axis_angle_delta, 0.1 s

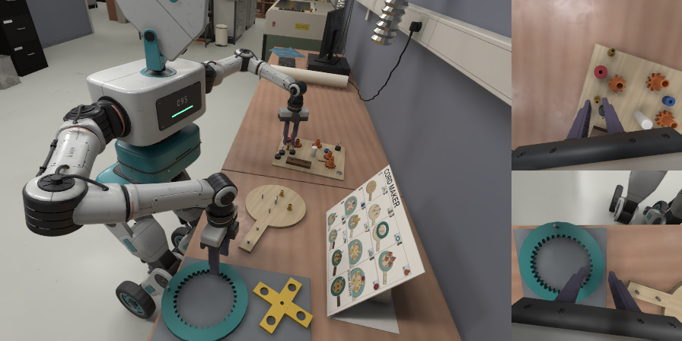R 424 -221 54, -1 0 -100, -16 99 0, 56. L 346 509 54, 0 0 -100, 80 60 0, 27. Base. Camera 690 -639 730, -32 74 -59, 89 45 8

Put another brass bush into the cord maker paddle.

left position: 0.1 0.0 -0.9
base: 0.0 0.0 0.0
